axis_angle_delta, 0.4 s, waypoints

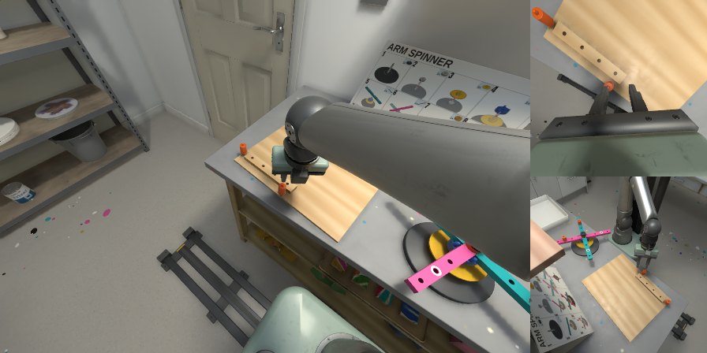R 281 330 95, 24 17 -96, 59 -81 0, 36. Base. Camera -8 197 490, 49 38 -78, 61 -79 0

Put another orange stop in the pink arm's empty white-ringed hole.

position: -1.0 2.2 -1.2; rotation: 0.07 0.14 0.99 1.2
base: 0.0 0.0 0.0
